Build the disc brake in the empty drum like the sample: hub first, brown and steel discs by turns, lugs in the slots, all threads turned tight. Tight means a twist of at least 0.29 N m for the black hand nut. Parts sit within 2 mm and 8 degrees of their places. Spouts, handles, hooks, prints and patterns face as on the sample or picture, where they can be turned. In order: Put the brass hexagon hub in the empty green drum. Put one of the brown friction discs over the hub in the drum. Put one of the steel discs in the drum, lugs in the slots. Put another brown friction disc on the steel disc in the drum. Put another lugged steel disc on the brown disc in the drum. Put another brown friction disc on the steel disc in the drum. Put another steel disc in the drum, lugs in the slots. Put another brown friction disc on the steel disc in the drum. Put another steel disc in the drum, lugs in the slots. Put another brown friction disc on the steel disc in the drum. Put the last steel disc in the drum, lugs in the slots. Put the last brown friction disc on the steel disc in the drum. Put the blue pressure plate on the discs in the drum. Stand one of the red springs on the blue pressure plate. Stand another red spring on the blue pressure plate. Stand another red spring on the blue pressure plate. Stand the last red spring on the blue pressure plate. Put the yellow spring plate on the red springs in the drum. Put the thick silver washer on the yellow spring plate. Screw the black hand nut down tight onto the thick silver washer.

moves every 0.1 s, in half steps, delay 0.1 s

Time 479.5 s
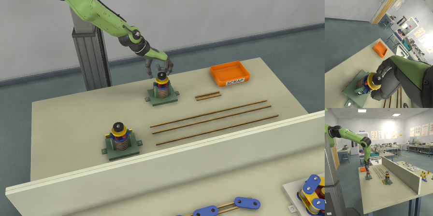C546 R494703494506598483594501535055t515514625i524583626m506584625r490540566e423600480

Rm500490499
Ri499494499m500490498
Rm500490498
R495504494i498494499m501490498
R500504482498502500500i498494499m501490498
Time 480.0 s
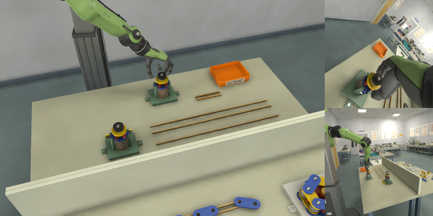C546 R494703494506598483594501535053t515514625i524582625m506582625r490540566e423600480

R503504470i498493499m501490498
R498502460
R490502461502500504500i499490500
R479502468507498505500i499489500m500504501
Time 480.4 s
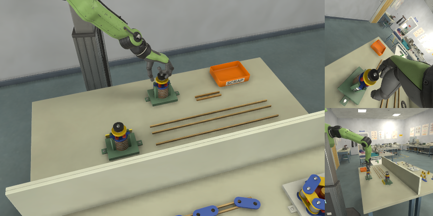C546 R495703488506598482594501535050t515514625i523584625m507572623r490540566e425599480

R472502481509498507500i500489500m500507502
R468500497509498509500m500507502
R469498511509498507500i501497500
R472498525509498505500i502500500
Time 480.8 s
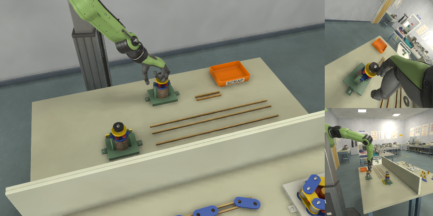C546 R490704484501599487593504536047t515514625i522573625m507579625r490540566e428594477

R477498534507500505500i502504500
R482498542i502506500
R486498546i502508500
R493498549500498500500i501507501m501508502
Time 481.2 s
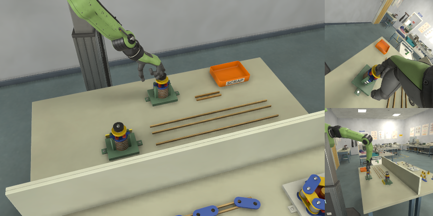C546 R485704490498600491593505535044t515514625i524574625m505571623r490540566e426593477

R503498546498498498500m501512503
R514500537494500497500m501514503
R521500526491500495500i499500500m501515503
R527500511491500493500m501514502
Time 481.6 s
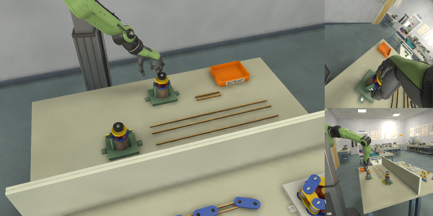C546 R486704499501599488593503535049t515514625i524580626m507575625r490540566e421597480

R532502497491500493500m500511501
R530502483493502495500
R524502476496502496500m499497500
R519500470m499493499
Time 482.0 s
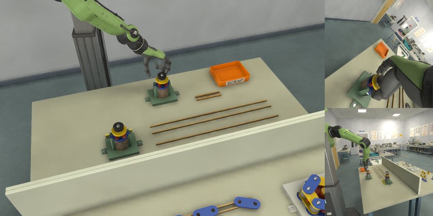C546 R492704497505598482594501535055t515514625i523580626m507589626r490540566e420601482

R515500464498500498500m499492499
R508502461m499492499
R502502458500500500500m500494499
R490502461502500504500i499493500m500499500
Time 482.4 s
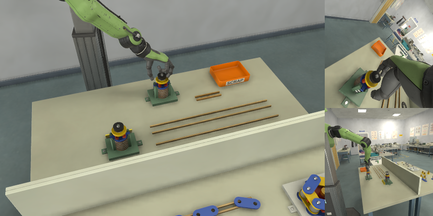C546 R495704490506598482594500535054t515514625i524586626m506580625r490540566e424600480

R481502468505500506500i499492500
R472502481509500507500i500490500
R467500495509498507500i500490499
R467498511509498507500
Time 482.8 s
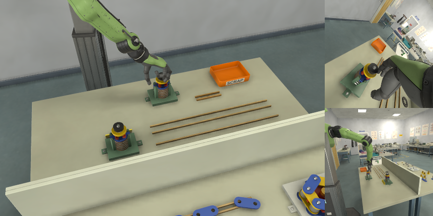C546 R492704484503599486594502535051t515514625i522580626m506579625r490540566e426596478

R468498523509498507500i502496499
R472496517509496507500
R473496507509496507500i503504501
R479498510507498507500i501505501
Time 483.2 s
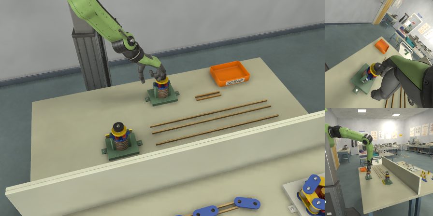C546 R485704487499600491593505536048t515514625i524574624m506579625r490540566e427593477

R484500526i500505501
R488500541
R491500549
R505498554493502495500
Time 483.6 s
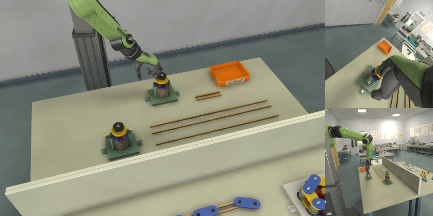C546 R482704492496600493593506537049t515514625i524579626m506577625r490540566e426592477

R523500548489502491500m500502500
R536500537487502487500
R544502522485502487500
R547502503487502487500
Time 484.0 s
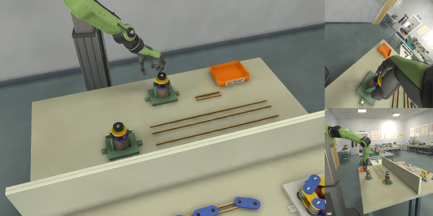C546 R487704501502599486593503535051t515514625i524580626m506580625r490540566e420599481

R545502486489502489500
R535502466
R524500459496500496500
R511500471
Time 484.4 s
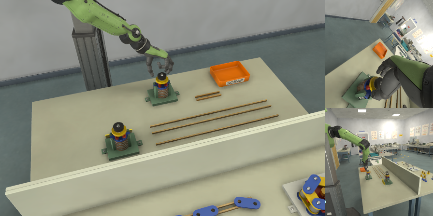C546 R496704497508598479594500534051t515514625i524580626m506580625r490540566e420605484

hold
R500500500
hold
R500500500
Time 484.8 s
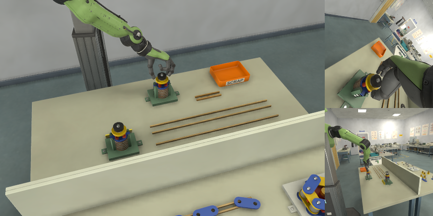C546 R497704494508597479594499535051t515514625i524580626m506580625r490540566e422604483

hold
hold
hold
R500502502506514501500t500504500i500496500m500496500
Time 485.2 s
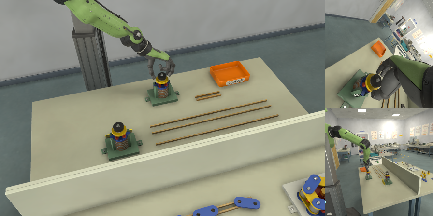C546 R497704494508597479594499535051t515514625i524580626m506580625r490540566e422604483

R502504502512526501500t500505500i500495500m500495500
R504504504514532501500t500505500i500495500
R504504502512532501500t500505500i500494500m500495500
R504502502512532503500t500504500i500494500m500495500
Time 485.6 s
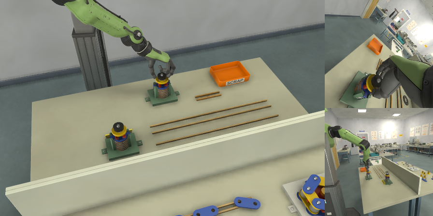C546 R497705494504599485598499518041t515519625i524574626m506576625r490540566e421606484

R502500500514530503500t500504500i500494500m500495500
R502500498510520501500t500504500i500499500m500495500
Rt500505500m500501500
Rt501510498i499494499m500496499r500500499
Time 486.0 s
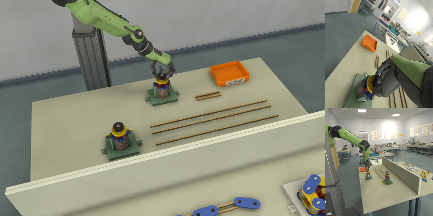C546 R497705495501600493600499501034t515522625i524570626m506571626r490540566e421607485

R498500500500502500500t502520494i498488497m500491497r500500497
R500500498506514501500t502528490i498483495m500485495
R502500496514528501500t502527491r500500497
R500500496516534500500t502527491i498483495m499485495r500500497
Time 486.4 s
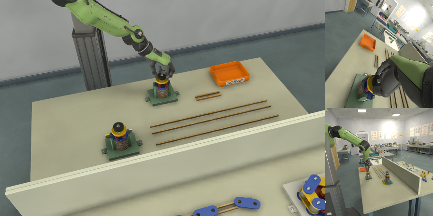C546 R497705495500600496600500494031t515524624i524569625m507571625r490540563e421607485

R500500496516536500500t503528491i497484496
R500500496512538503500r500500497
R500500496510538503500
R498500496506538503500r500501497
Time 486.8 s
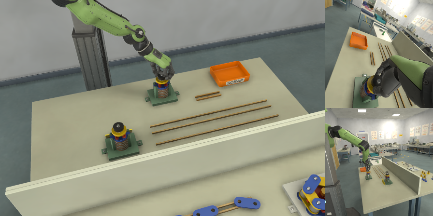C546 R498705494500600506595502469030t514524624i524568626m506570625r490540559e421608485

R498500496504536504500
R498500498502536504500
R496500498502538504500t504529490m500488496r500501499
R496500498500538504500
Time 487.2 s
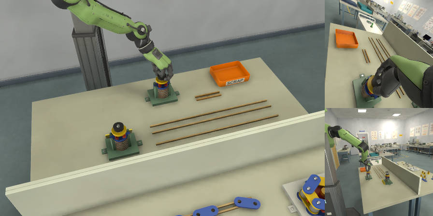C546 R498705494500600509584505446030t514523624i524568626m506570624r490541557e420611487

R496500498500538504500
R494500499500538504500t506530490r500501499
R494500499500538504500
R494500499499536506500
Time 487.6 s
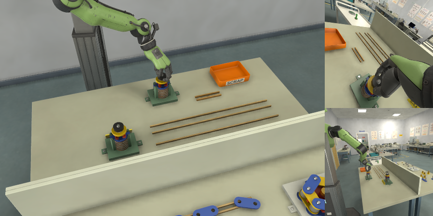C546 R498705494500599510567507426030t513523624i524567626m506569624r490543556e419616491

R494500499499536506500
R494500501497538508500
R494500501497538508500
R494502501495536511500
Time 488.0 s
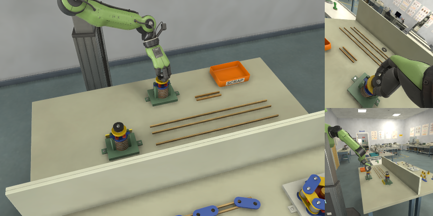C546 R498705494499600509545508411030t513523625i525567626m506569624r490543556e421622496

R494502501495534513500t508531490m500489497
R494500501497524510500
hold
Rt510531490
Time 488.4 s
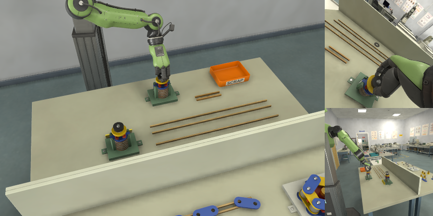C546 R498705494495600507527508404030t512523625i525567625m506569625r490543556e424629501

hold
hold
R494502501499512506500
R494502503497524510500
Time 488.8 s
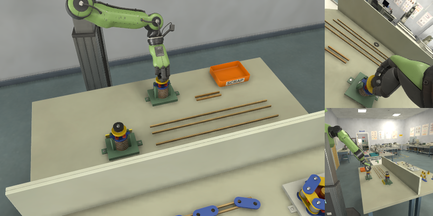C546 R498705494495600507527508404030t514522625i525567626m506568625r490543556e424629501

R494502503497530512500
R494502503497528510500t509532489
R494502503499520508500
hold
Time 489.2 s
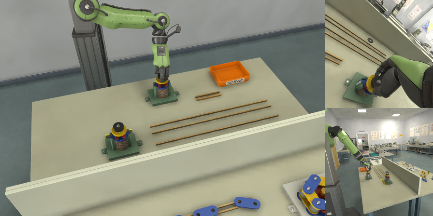C546 R498705494490599506509507401030t513523625i525567625m506569625r490543556e429634505

Rt511531489
hold
hold
R492500501498514504500
R490500501499526506500
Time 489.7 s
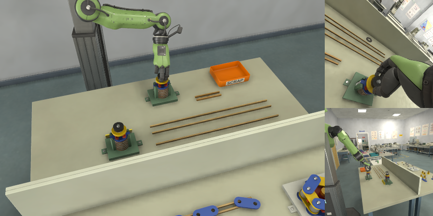C546 R498705494489599506508507401030t513523625i525567626m506569625r490543556e430635505

R492502503497532506500
R492502503496530504500t511531489i496485495m499490496
R492500503498520504500
hold
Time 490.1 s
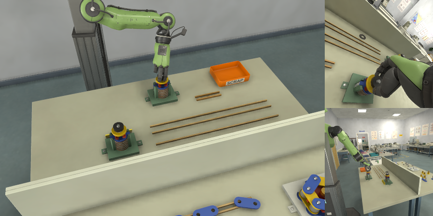C546 R498705494488599506490505401030t513523624i526567626m506568625r490543556e433637508

Rt513531489
R492502503500504502500
hold
hold
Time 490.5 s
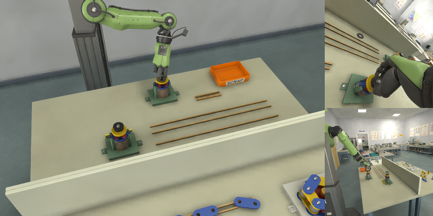C546 R498705494488599506487505401030t514523624i526567625m506568625r490543556e434638508

R490500503498516500500
R490500503496528498500
R490502503494534497500
R490502503493532495500
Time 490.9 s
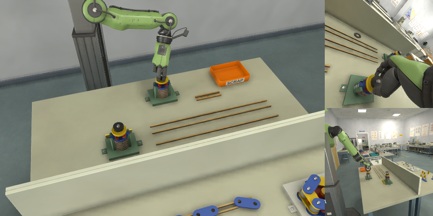C546 R498705494490599506479504402030t514523624i526567625m506568625r490543556e435639509

hold
R498500500498510498500t513531489i496482494m500492497
R500502500
hold
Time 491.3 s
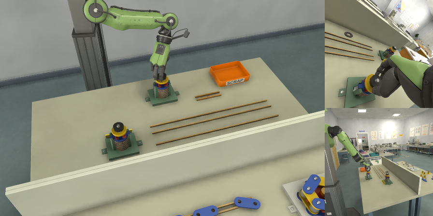C546 R496705494493600504466502406029t515523624i525569626m505566624r490543556e436639510

Rt512531489m500494498
hold
hold
R500502500498514498500
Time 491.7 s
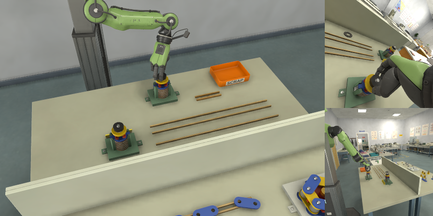C546 R496705494493600504466502406029t515523624i525569626m506566624r490543556e436640510

R498502500495524492500
R498502502493530491500
R498502502493530491500
R498502500495522494500
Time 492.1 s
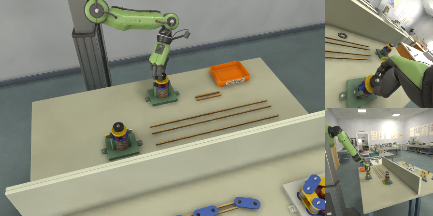C546 R496705495498600502455501411029t513523624i525569626m506566624r490543556e437640511

hold
R502500500t516531489m500496499
hold
hold
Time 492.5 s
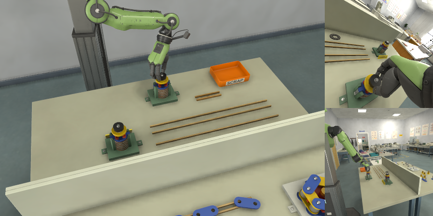C546 R496705495500600500447500415028t514524624i524569626m506565624r490543556e437641512

R508502495502496502500t511523493i497485496m500497499
R509502493502490504500t504508499i499495499m500499500
R509500493504486504500t500499500i500501500m500501500
R510502495504486504500t500498500i501502500m500502500
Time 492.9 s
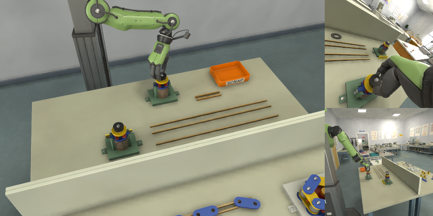C546 R496705495499600501450500414029t514523624i523570626m506565624r490543556e438641512

Rt501498500i501503500m500504500
R506498497t502497500i500504500m500504500
R504480500498498498500t503490500i500511500m500514501r500498504
R504460502496496498500t503487500m501516501r500499505
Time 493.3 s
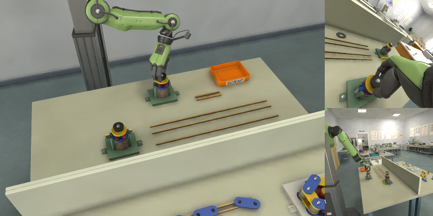C546 R497705494497600502455500411037t513519624i524573626m505569624r490543556e438640511

R518446498496488498500t501492500m501511501r500499505
R536442496498478498500t500498500r500499506
R550440495500472498500r500499505
R550444495498470500500r500499504
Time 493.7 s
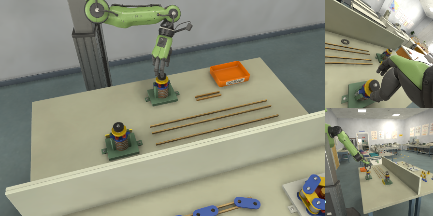C546 R501696494498600499463499407059t515509624i524582626m506583625r490541562e438638508

R540454496498476500500t500501500
R526468497498482500500
R512482501
hold
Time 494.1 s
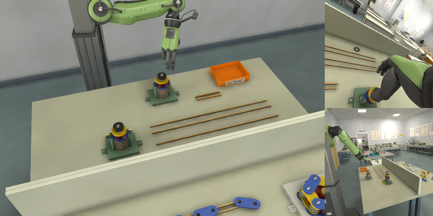C546 R509686493498600498479498402058t515510624i524583626m506583625r490540566e442636504

R500500500500500500500
hold
hold
hold
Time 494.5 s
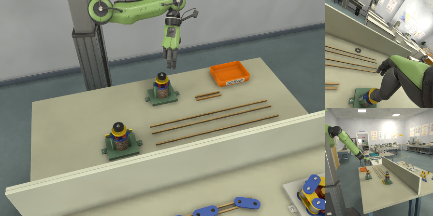C546 R509685493499600498480498402058t515510624i524583626m506583625r490540566e442636504

hold
hold
hold
hold
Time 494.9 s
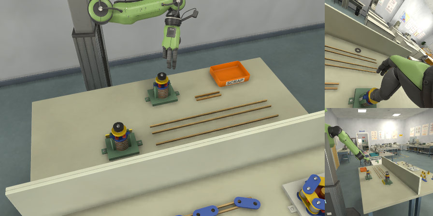C546 R509686493499600498480498402058t515510624i524583626m506583625r490540566e442636504

done
